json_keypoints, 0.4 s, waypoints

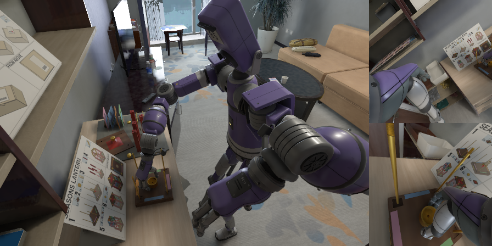R 474 86 52, -23 -4 -97, 75 63 -21, 55, tips 15 11 125, 24 83 125, 6 81 125, -10 41 65. L 300 500 462, 0 0 -100, -100 0 0, 96, tips 15 12 123, 21 -106 124, 4 -106 125, -13 -107 122. Base. Camera 414 689 893, -15 -76 -63, -97 23 -4
{"right": {"points": [502.0, 91.3, 168.9, 445.7, 62.5, 60.2, 502.1, 109.8, 44.5], "thumb": [15.0, 11.3, 124.6], "index": [23.9, 82.5, 125.3], "middle": [6.2, 80.7, 125.1], "ring": [-9.8, 40.5, 65.5]}, "left": {"points": [300.0, 499.5, 582.4, 242.2, 499.8, 462.3, 358.2, 499.7, 462.5], "thumb": [15.0, 12.0, 123.1], "index": [21.1, -105.7, 124.2], "middle": [4.0, -106.2, 125.3], "ring": [-12.5, -106.9, 121.5]}, "base": [0.0, 0.0, 0.000]}

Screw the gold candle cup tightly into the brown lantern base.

{"right": {"points": [492.3, 110.5, 168.8, 468.4, 51.1, 60.4, 480.3, 125.2, 44.3], "thumb": [14.9, 11.5, 124.6], "index": [23.9, 82.7, 125.3], "middle": [6.4, 83.5, 125.3]}, "left": {"points": [300.6, 499.8, 582.3, 242.6, 499.8, 462.3, 358.6, 499.7, 462.3]}, "base": [0.0, 0.3, -0.001]}
